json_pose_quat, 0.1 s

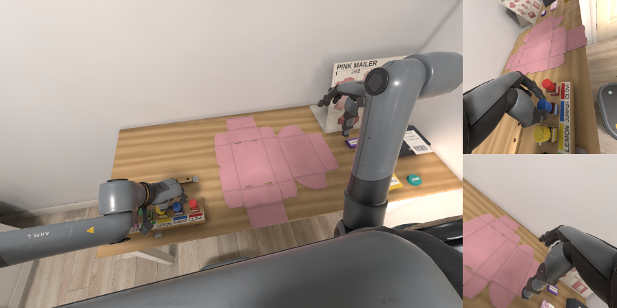R 436 -381 320, 0 0 -100, 100 0 0, 96, tips 17 -13 122, 29 106 123, 6 107 125, -18 107 121. L 367 120 93, -5 8 -100, -56 83 9, 8, tips 15 -30 123, 25 -64 124, 6 -44 64, -13 -41 57. Base. Camera 119 -15 711, 54 -12 -83, -21 -98 0
{"right": {"position": [0.436, -0.381, 0.320], "rotation": [0.000, 0.707, 0.707, 0.000], "gripper": 0.096, "thumb": [0.017, -0.013, 0.122], "index": [0.029, 0.106, 0.123], "middle": [0.006, 0.107, 0.125], "ring": [-0.018, 0.107, 0.121]}, "left": {"position": [0.367, 0.120, 0.093], "rotation": [0.011, 0.292, -0.955, -0.046], "gripper": 0.008, "thumb": [0.015, -0.030, 0.123], "index": [0.025, -0.064, 0.124], "middle": [0.006, -0.044, 0.064], "ring": [-0.013, -0.041, 0.057]}, "base": [0.000, 0.000, 0.000]}

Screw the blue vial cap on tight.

{"left": {"position": [0.369, 0.119, 0.093], "rotation": [0.006, 0.119, -0.992, -0.047], "gripper": 0.000, "thumb": [0.020, -0.049, 0.117], "index": [0.023, -0.046, 0.117], "middle": [0.006, -0.045, 0.063], "ring": [-0.013, -0.042, 0.057]}}
